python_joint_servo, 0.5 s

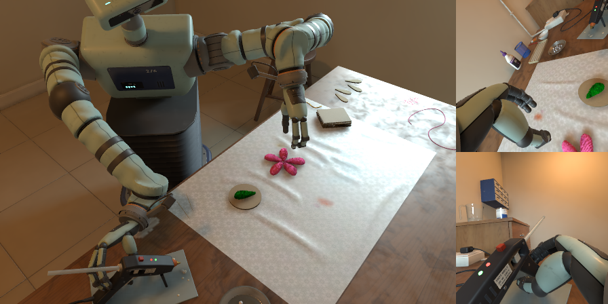R joints 131 10 -126 48 -162 82 -33, 841 28 44, 87 19 -45, 39 -81 43, 29, tips 13 21 103, 18 60 105, 4 66 105. L joints -28 109 78 110 112 -92 76, 561 390 138, 1 0 -100, -97 -23 -1, 43, tips 13 -11 104, 18 -67 105, 3 -68 105. Torso joints 27. Camera 1184 210 650, -75 4 -66, 6 100 0
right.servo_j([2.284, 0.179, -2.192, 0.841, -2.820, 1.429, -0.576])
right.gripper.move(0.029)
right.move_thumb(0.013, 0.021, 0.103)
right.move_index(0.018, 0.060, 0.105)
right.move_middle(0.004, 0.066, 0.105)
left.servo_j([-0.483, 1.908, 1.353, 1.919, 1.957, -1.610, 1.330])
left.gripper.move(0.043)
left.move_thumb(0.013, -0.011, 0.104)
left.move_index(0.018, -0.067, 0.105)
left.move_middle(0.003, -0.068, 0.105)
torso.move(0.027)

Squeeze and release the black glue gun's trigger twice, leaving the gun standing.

right.servo_j([2.286, 0.182, -2.185, 0.847, -2.812, 1.426, -0.576])
right.gripper.move(0.034)
right.move_thumb(0.013, 0.019, 0.104)
right.move_index(0.018, 0.063, 0.105)
right.move_middle(0.004, 0.068, 0.105)
left.servo_j([-0.482, 1.908, 1.354, 1.919, 1.958, -1.612, 1.331])
